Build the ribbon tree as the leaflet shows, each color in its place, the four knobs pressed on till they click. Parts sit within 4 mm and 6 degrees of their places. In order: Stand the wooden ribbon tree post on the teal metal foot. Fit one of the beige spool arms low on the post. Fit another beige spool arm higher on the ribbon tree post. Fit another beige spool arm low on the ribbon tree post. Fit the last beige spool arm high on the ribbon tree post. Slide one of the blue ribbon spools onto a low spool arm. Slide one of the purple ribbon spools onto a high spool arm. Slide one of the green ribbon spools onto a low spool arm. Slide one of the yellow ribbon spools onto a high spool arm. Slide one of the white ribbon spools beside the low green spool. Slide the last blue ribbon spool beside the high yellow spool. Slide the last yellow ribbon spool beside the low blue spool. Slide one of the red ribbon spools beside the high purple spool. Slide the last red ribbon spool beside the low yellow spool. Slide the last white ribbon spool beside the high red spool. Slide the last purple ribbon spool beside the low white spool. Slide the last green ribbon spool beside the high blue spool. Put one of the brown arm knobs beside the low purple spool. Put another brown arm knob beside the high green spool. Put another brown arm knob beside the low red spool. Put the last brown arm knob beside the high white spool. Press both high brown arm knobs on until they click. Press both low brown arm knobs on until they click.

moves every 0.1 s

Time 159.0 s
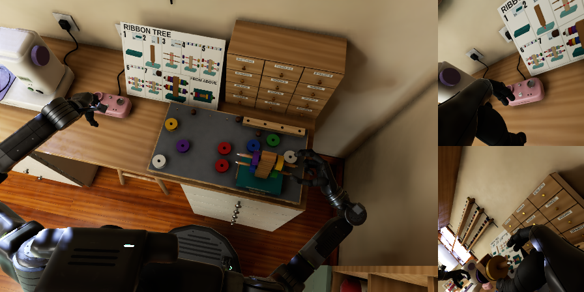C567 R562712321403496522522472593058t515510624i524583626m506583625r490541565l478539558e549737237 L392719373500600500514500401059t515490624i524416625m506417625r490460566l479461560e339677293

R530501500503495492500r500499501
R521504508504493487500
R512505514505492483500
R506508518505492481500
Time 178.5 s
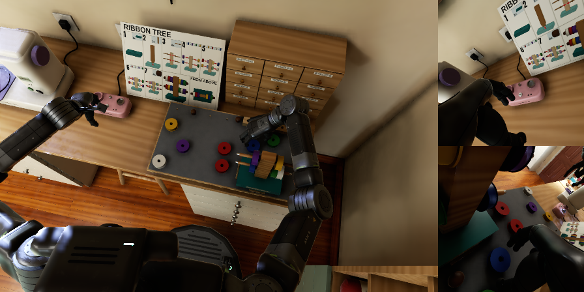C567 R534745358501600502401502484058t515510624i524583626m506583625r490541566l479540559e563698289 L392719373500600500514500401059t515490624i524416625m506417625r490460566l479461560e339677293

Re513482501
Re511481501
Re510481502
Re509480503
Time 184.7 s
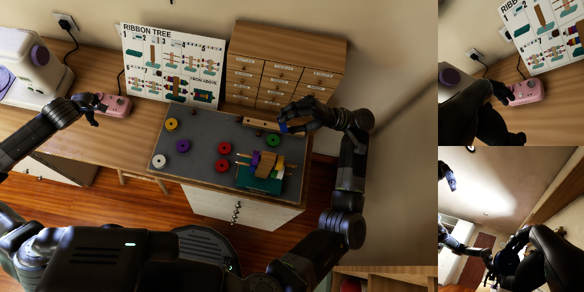C567 R545673339405528485469407521041t515518624i524574625m506574625r490543556l478542551e580696273 L392719373500600500514500401059t515490624i524416625m506417625r490460566l479461560e339678293

R516491482490504520500e492534476
R517496480489504519500e490536473
R519503479489504518500e488536471
R521510479488505517500e485537469
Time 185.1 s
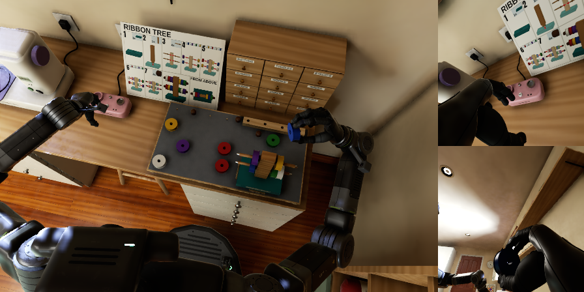C567 R552672332401502488494407536041t515518624i524574625m506574625r490543556l478542551e577709263 L392719373500600500514500401059t515490624i524416625m506417625r490460566l479461560e339677293

R524520478486506516500e481538466
R526531476485507514500e476537466
R527542477486508511500e474533469
R526550479487509507500e473528475
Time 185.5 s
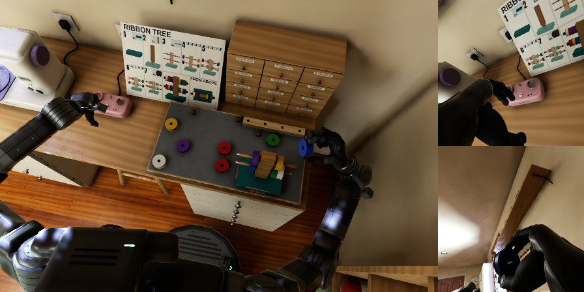C567 R562684324401484500514416552041t515518624i524574625m506574625r490543556l478542551e569723250 L392719373500600500514500401059t515490624i524416625m506417625r490460566l479461560e339677293

R524555483488509502500e477522483
R520557486490510497500e485514484
R514554490492510493500
R508549493493511491500
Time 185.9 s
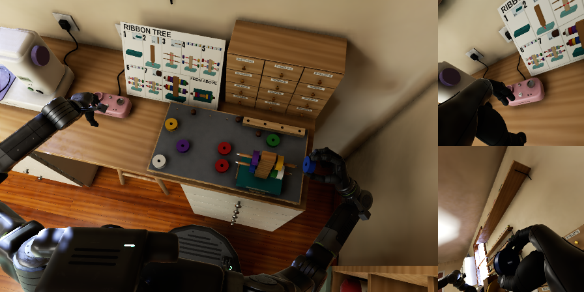C567 R569705319402489516519423561041t515518624i524574625m506574625r490543556l478542551e562729243 L392719373500600500514500401059t515490624i524416625m506417625r490460566l479461560e339677293

R501534497495509491500
R496519499497507492500
R495507500499504495500
hold
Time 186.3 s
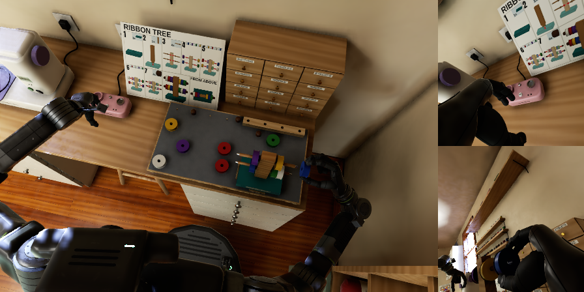C567 R568713319403498525517424562041t515518624i524574625m506574625r490543556l478542551e561731238 L392719373500600500514500401059t515490624i524416625m506417625r490460566l479461560e339677293

R499500500500500499500
hold
hold
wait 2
R500499501
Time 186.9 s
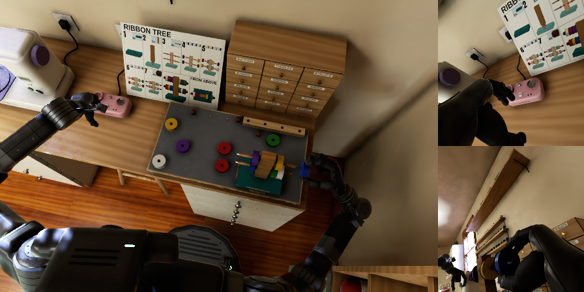C567 R568713319403498524517424562041t515518624i524574625m506574625r490543556l478542551e561731238 L392719373500600500514500401059t515490624i524416625m506417625r490460566l479461560e339677293

hold
hold
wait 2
R498499501
R495499501500501501500
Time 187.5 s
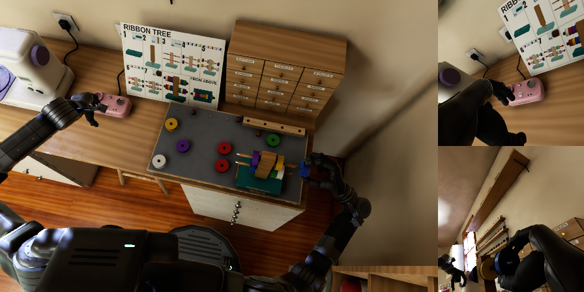C567 R567713320403498524517423562041t515518624i524574625m506574625r490543556l478542551e561731238 L392719373500600500514500401059t515490624i524416625m506417625r490460566l479461560e339677293

R494500501
R494500501
R494499501
R493499502
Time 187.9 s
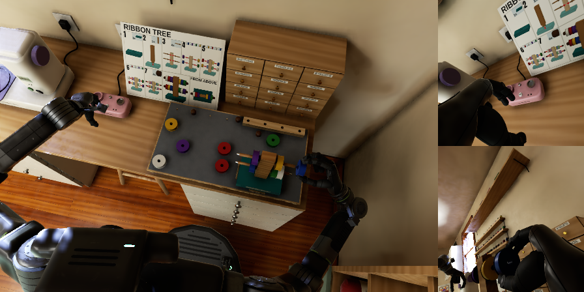C567 R565713320403498525518424562041t515518624i524574625m506574625r490543556l478542551e559732237 L392719373500600500514500401059t515490624i524416625m506417625r490460566l479461560e339677293

R494499502
R494499502
R494499501
R494499501500500499500
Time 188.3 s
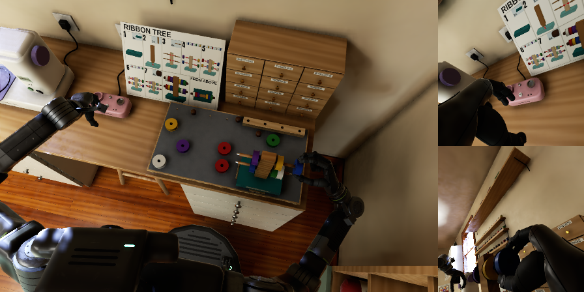C567 R563713321403498525518424562041t515518624i524574625m506574625r490543556l478542551e558732237 L392719373500600500514500401059t515490624i524416625m506417625r490460566l479461560e339677293

R494499501
R494499501
R494500501
R494500501
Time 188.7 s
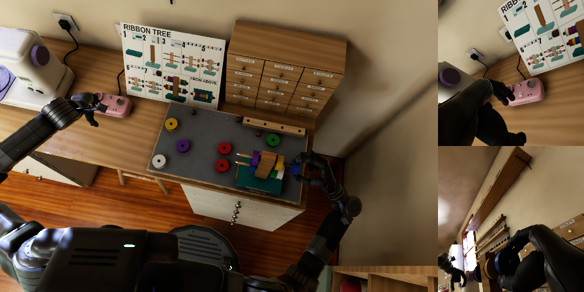C567 R560713321403499525517424562041t515518624i524574625m506574625r490543556l478542551e557733237 L392719373500600500514500401059t515490624i524416625m506417625r490460566l479461560e339677293

R494499502
R494499502t501529493i498485497m501487496
R494499501
R494499501
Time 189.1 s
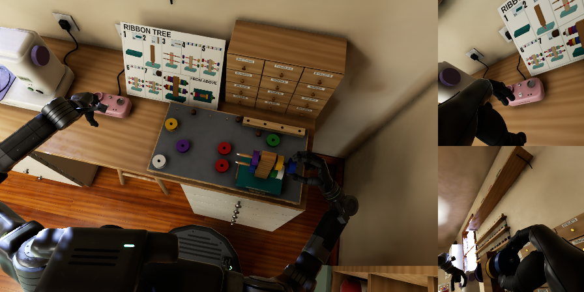C567 R558713322403498525517424562041t514517624i524574625m507574625r490543556l478542551e555734236 L392719373500600500514500401059t515490624i524416625m506417625r490460566l479461560e339677293

R495499501500500499500
R495499502
R494499502
R494499501e499501497
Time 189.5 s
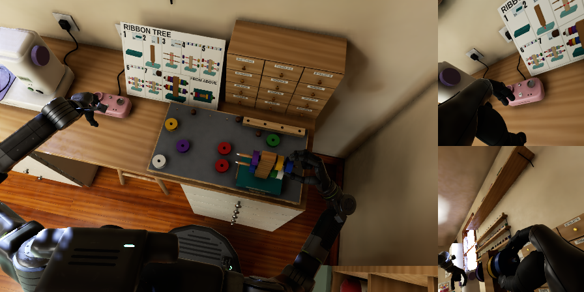C567 R555713323403499525517423562042t514517624i524574625m507574625r490543556l478542551e554734236 L392719373500600500514500401059t515490624i524416625m506417625r490460566l479461560e339677293

R494499501
R495499501
R495499501t504530493
R496500501
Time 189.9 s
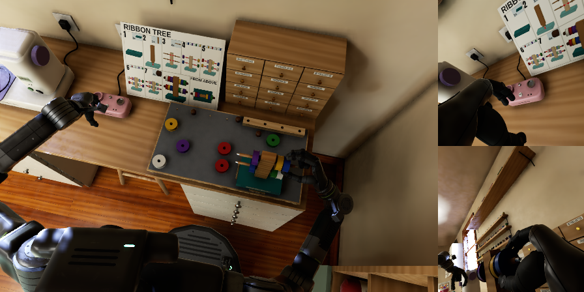C567 R553712323403499525517423562042t514517624i524574625m507574625r490543556l478542551e554735236 L392719373500600500514500401059t515490624i524416625m506417625r490460566l479461560e339677293

hold
hold
hold
hold
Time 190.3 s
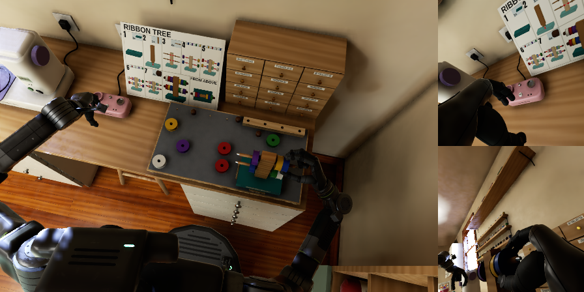C567 R553713323403499525517423562042t515517625i524574625m507574625r490543556l478542551e553735236 L392719373500600500514500401059t515490624i524416625m506417625r490460566l479461560e339677293

hold
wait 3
Rt502515497i499492498m499493498 L512502502501500500500
Rt500500499i500499500m500499500 L526506504501501501500
R501500500t500499500i500501500m500501500 L541513506
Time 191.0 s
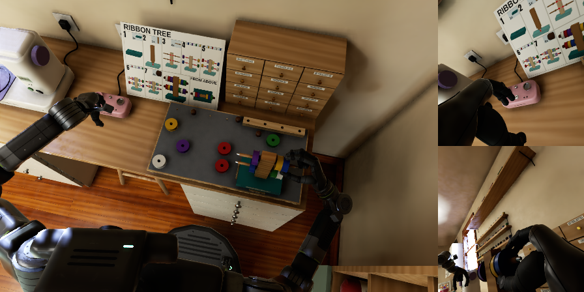C567 R553713323403499525517423562044t515515624i524574625m507574625r490543556l478542551e553735236 L398721374499600501513501401059t515490624i524416625m506417625r490460566l479461560e342680295

Rt500499500i500502500m501502500 L548517508501501502500
Rt500499500i500502500m500502500 L553521508502501502500
Rt500498500i500503500m500503500 L555522508501502502500
Rt500493500i500508500m500508500r500500503l500499503 L555522507
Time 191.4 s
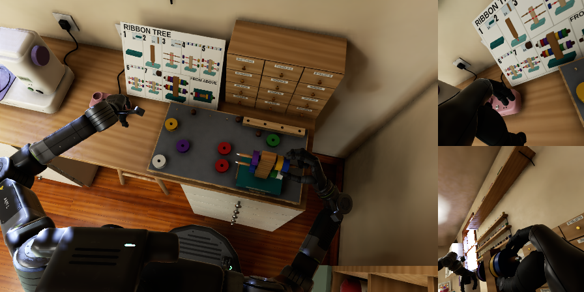C567 R553713323403499525517423562049t515513624i524578626m507578625r490543556l478542551e553735236 L418729377497600502511502401059t515490624i524416625m506417625r490460566l479461560e354690306

Rt500495500i500507500m500507500r500499504 L555522506500502501500e542519526
Rt500497500m499504500r500498507l501498506 L555522505500502501500e543516524
R501499499i499501500m499501500l501499504 L555522505500503502500
R509499497t500501500r500500504l500500503 L551521505499502502500
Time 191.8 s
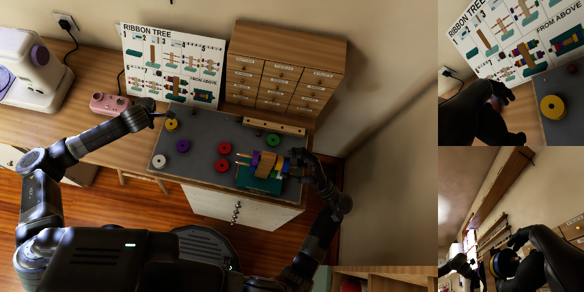C567 R553713323403499525517423562059t515509624i524584626m506583625r490541563l478540557e553735236 L439738379495600501509502400059t515490624i524416625m506417625r490460566l479461560e371697316

R519499495r500500502l500500502 L545520504499502501500
R526499493r500500502 L536519503499502501500
R528499492 L525515502499502501500
R525498493l501500501 L512509500
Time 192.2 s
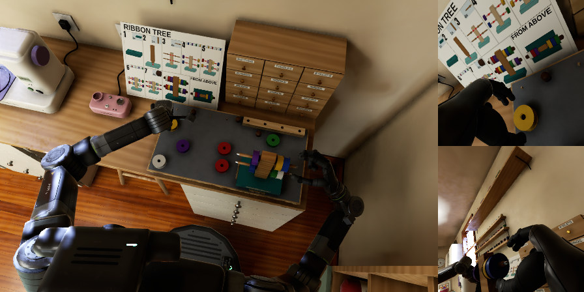C567 R563713321403499525517423562058t515510624i523583626m506583625r490541565l478540558e558733237 L452745381493600500506500400059t515490624i524416625m506417625r490460566l479461560e385701320

R519498494r500499501 L503503500
R510498496500500499500
Rl500499501
L499499499
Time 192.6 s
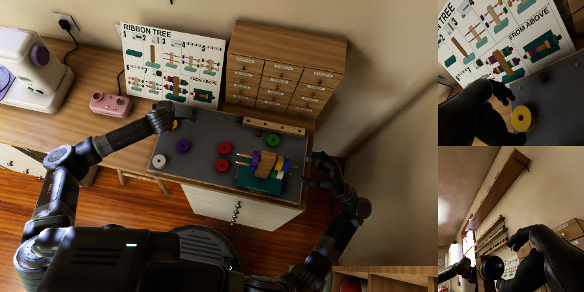C567 R568713320403500525516423562058t515510624i523583626m506583625r490540566l479539560e561731237 L453745381493600500506500400059t515490624i524416625m506417625r490460566l479461560e386701320

hold
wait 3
R497499499 L497499500
hold
hold
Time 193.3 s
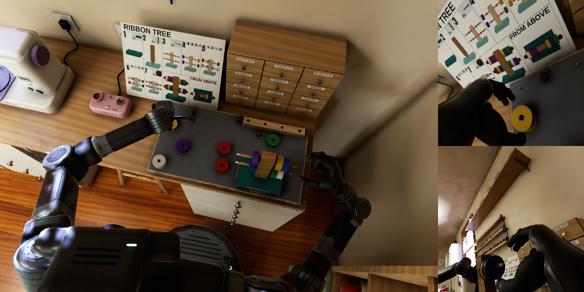C567 R567713320403500525516423562058t515510624i523583626m506583625r490540566l479539560e560731237 L452745381493600500506500400059t515490624i524416625m506417625r490460566l479461560e386701320

R499498500
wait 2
L500507499
L500516499500501499500
L500521498
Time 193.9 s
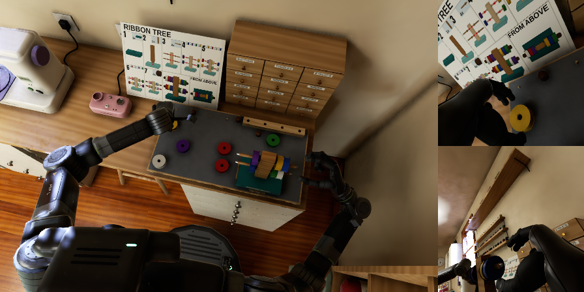C567 R567713320403500525516423562058t515510624i523583626m506583625r490540566l479539560e561731237 L452748381494600500506500400059t515490624i524416625m506417625r490460566l479461560e386703319

L499518499
L499510499500500500500
hold
hold
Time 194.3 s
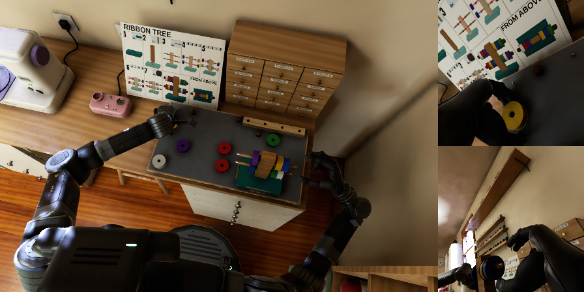C567 R567713320403500525516423562058t515510624i523583626m506583625r490540566l479539560e561731237 L452753380494600499505500400059t515490624i524416625m506417625r490460566l479461560e386705318

hold
Lt500495500i500505500m501505500
hold
Lt500495500i500505500m500505500
Lt500496500i500505500m500505500
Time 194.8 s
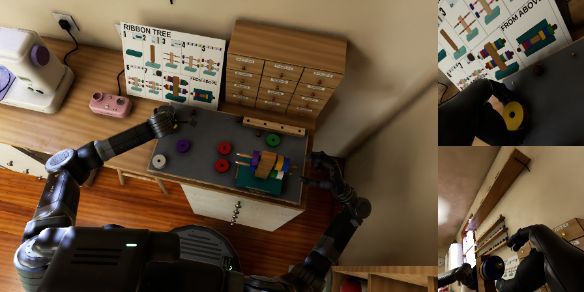C567 R567713320403500525516423562058t515510624i523583626m506583625r490540566l479539560e561731237 L452753380494600499505500400049t515485624i524421625m506422625r490460566l479461560e386705318

Lt500496500i500505500m500505500
Lt500496500i500505500m500505500
Li499502500m500502500
Lt501484498i499506499m500506498r500499498l500500498
Lt502474494i498511498m499511496r500500497
Lt502471492i499513497m499513495l501500497
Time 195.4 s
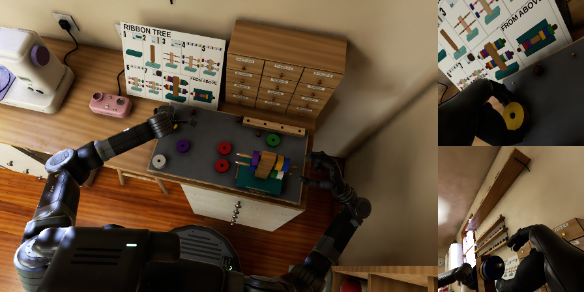C567 R567713320403500525516423562058t515510624i523583626m506583625r490540566l479539560e561731237 L452753380494600499505500400043t515483625i524425625m506425625r490460564l479461558e386705318

L500493500t502470492i498516497m500515496r500500497e499494503
L500482500r500500497l501500498
L499470499500500497500m500515496r500500497l500500498
L500461497499500492500r500500497l500500498
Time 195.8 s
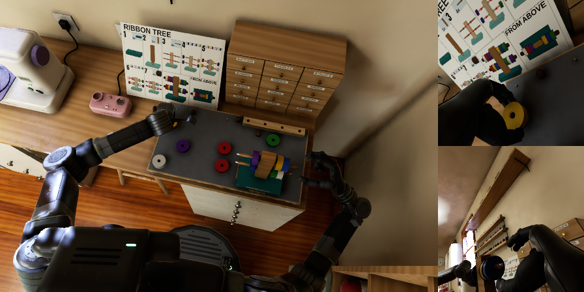C567 R567713320403500525516423562058t515510624i523583626m506583625r490540566l479539560e560731237 L453747380495600499505500400042t515482624i524425626m506426625r491460561l479460556e385702319

L502456494497499487500
L505455490496499483500r500499497l500499498
L509460486496500480500
L512467483496500478500e485499493
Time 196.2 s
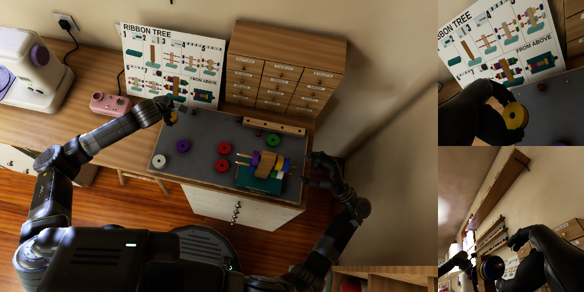C567 R567713320403500525516423562058t515510624i523583626m506583625r490540566l479539560e560731237 L455731377515599496506495400042t515482624i524425626m506426625r491459558l479460553e380699319

L516476481496500478500r499499498l500499498e487504491
L518482479496500478500e489508490
L520488477496500478500
L521492477496500478500r500498499
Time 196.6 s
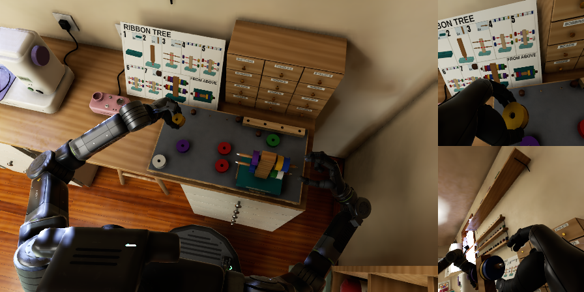C567 R567713320403500525516423562058t515510624i523583626m506583625r490540566l479539560e560731237 L463723369543590491503488401042t515482624i524425626m506426625r490459556l478459551e376702315

L523496476496501478500
L525500475495501478500
L526503474495501478500
L527505474496501478500
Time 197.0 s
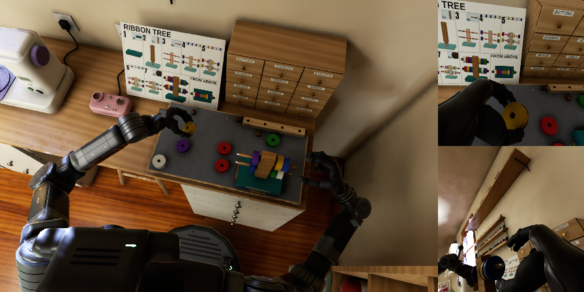C567 R567713320403500525516423562058t515510624i523583626m506583625r490540566l479539560e561731237 L474722360566573485498482402042t515482624i524425626m506426625r490457556l478459551e375710308

L528507474496501478500
L529509474496501478500
L531511473495501478500
L531513474495501478500
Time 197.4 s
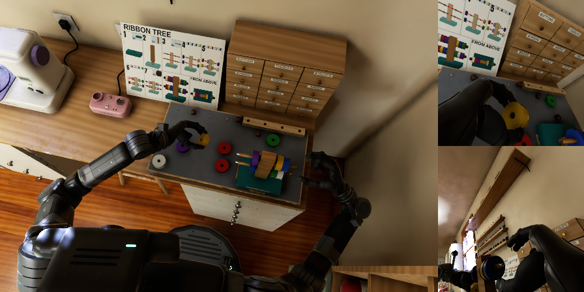C567 R567713320403500525516423562058t515510624i523583626m506583625r490540566l479539560e561731237 L486725349584550481491478403042t515482624i524425626m506426625r490457556l478459551e377721298

L532515474495502478500
L532516475496502478500e515522473
L531515477496502479500
L528513480496501481500
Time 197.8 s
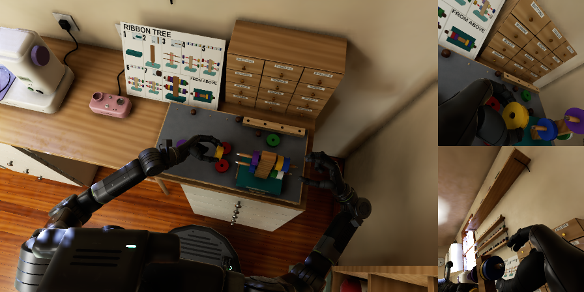C567 R567713320403500525516423562058t515510624i523583626m506583625r490540566l479539560e561731237 L499730340594524476482476405042t515482624i524425626m506426625r490457556l478459551e383729288

L523511484496501483500
L517508489496501487500
L510504495497501491500
hold
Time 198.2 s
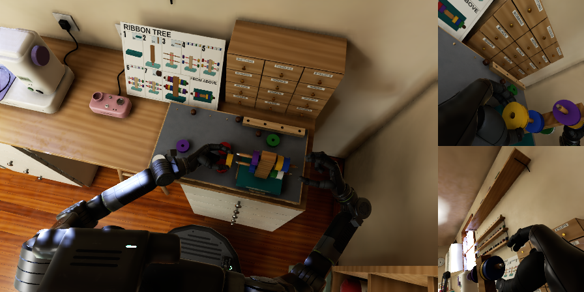C567 R567713320403500525516423562058t515510624i523583626m506583625r490540566l479539560e560731237 L507733335596505474476475406042t515482624i524425626m506426625r490457556l478459551e387732286

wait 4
L499499501
hold
hold
hold
L500500500
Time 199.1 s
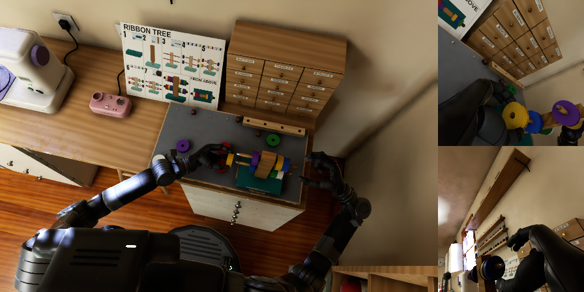C567 R567713320403500525516423562058t515510624i523583626m506583625r490540566l479539560e560731237 L507733335596504474475475406042t515482624i524425626m506426625r490457556l478459551e387732286

L502500500500500499500
L505501499500500498500
L506501499
L505500499
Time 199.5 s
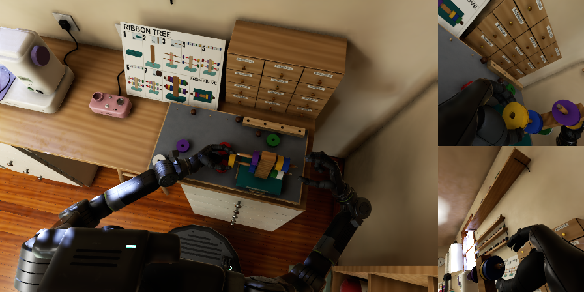C567 R567713320403500525516423562058t515510624i523583626m506583625r490540566l479539560e560731237 L509733335596502474475476406042t515482624i524425626m506426625r490457556l478459551e388732286

L505499499
L505499499
L505499498
L505499498
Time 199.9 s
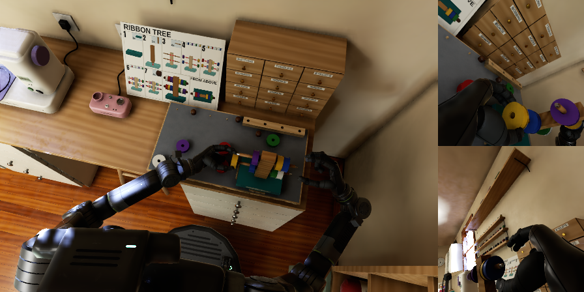C567 R567713320403500525516423562058t515510624i523583626m506583625r490540566l479539560e560731237 L511733334596502474475476406042t515482624i524425626m506426625r490457556l478459551e390733286

L505499498
L505500499
L505500499
L505499499
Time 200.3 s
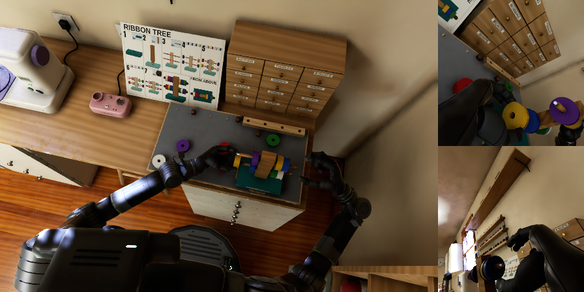C567 R567713320403500525516423562058t515510624i523583626m506583625r490540566l479539560e560731237 L513733334596502474475476406042t515482624i524425626m506426625r490457556l478459551e393734285

L505498498500499500500
L505499498
L505499498
L505499499500500501500
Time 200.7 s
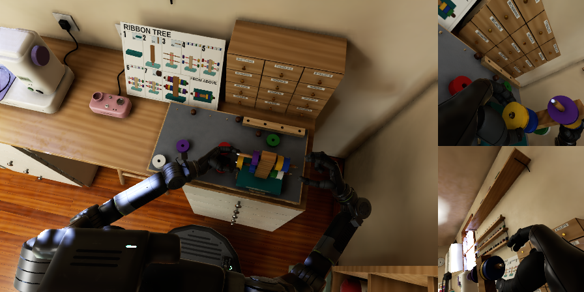C567 R567713320403500525516423562058t515510624i523583626m506583625r490540566l479539560e560731237 L516733333597502474476476406042t515482624i524425626m506426625r490457556l478459551e396736283

L505499499
L505499499t501471492
L505499498
L506499498
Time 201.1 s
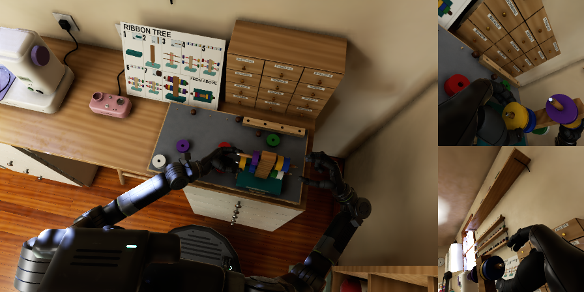C567 R567713320403500525516423562058t515510624i523583626m506583625r490540566l479539560e560731237 L518733332597503474476475406042t514482624i524425626m506426625r490457556l478459551e398736282

L505499498
L505499499
L505499499
L505499499
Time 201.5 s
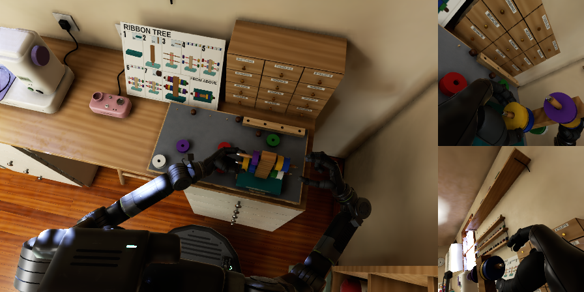C567 R567713320403500525516423562058t515510624i523583626m506583625r490540566l479539560e560731237 L520733332597503474476475406042t514482624i524425626m506426625r490457556l478459551e401737281

L504499499
L502499499500500501500
hold
hold
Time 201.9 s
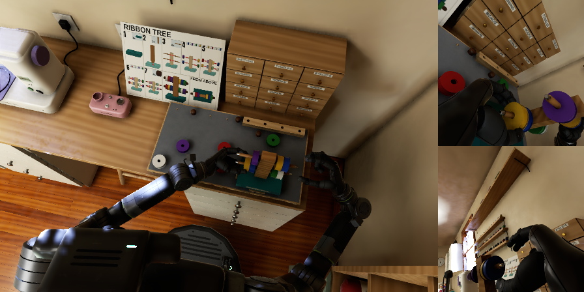C567 R567713320403500525516423562058t515510624i523583626m506583625r490540566l479539560e560731237 L521732331597504474476475406042t514482624i524425626m506426625r490457556l478459551e402737281

hold
Lt503478495i499512498m500511497
Lt501492499i500504499m500504499
Lt500501500i500499500m500499500
hold
Lt500501500i500498500m500498500
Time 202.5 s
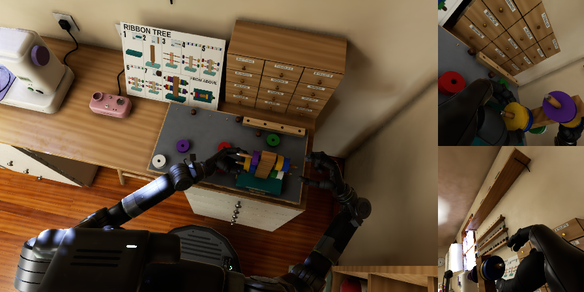C567 R567713320403500525516423562058t515510624i523583626m506583625r490540566l479539560e560731237 L521733331597504474476475406045t514485624i524424626m506424626r490457556l478459551e402737281

Lt500502500i500498500m500498500
Lt500505500i500494500m500494500r500501501l500501501
Lt501506500i500493500m500493500r500501502l500501504
Lt501504500i500495500r500502506l500501503
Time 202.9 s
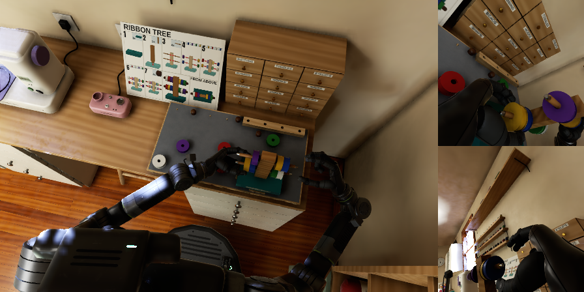C567 R567713320403500525516423562058t515510624i523583626m506583625r490540566l479539560e560731237 L521732331597504474476475406055t514489624i524418626m506419626r490458557l478459552e402737281

Lr500501504l501501506
L497500501
L487500503r500502503l501501504
L474499506r500502503l500500502
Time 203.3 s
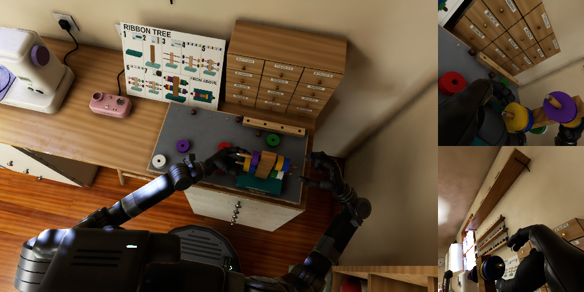C567 R567713320403500525516423562058t515510624i523583626m506583625r490540566l479539560e560731237 L520733332597504474476475406059t515490624i524417626m506416626r490459561l479461558e401737281

L463499509r500501503
L460498510501501501500t500499500r500500502l500500501
L466498510505503505500e461480523
L475497509508506510500r500499501e469476529
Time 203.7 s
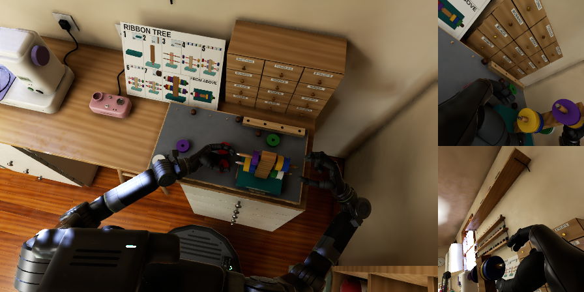C567 R567713320403500525516423562058t515510624i523583626m506583625r490540566l479539560e560731237 L506733335596507473476477406059t515490624i524417626m506416626r490461565l479461560e387732286

L482496508510508514500r500499501
L486496507511509516500
L489496505512509516500
L491496504511508516500
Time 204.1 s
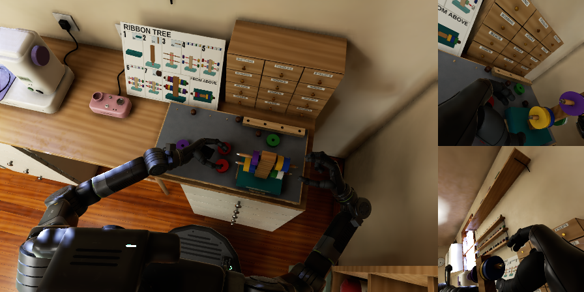C567 R567713320403500525516423562058t515510624i523583626m506583625r490540566l479539560e560731237 L501732337589530466469485406058t515490624i524417626m506416626r490460566l479461560e380723297

L493496504511508516500
L495496504511509515500
L497497503512509515500
L497498502512509515500
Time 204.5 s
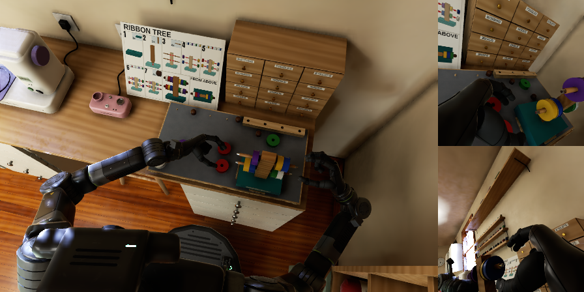C567 R567713320403500525516423562058t515510624i523583626m506583625r490540566l479539560e560731237 L498732339577552463461491408058t515490624i524417626m506416626r490460566l479461560e379716305

L499498501512508516500
L500498501512508516500
L501499500512508515500
L502500500512509515500
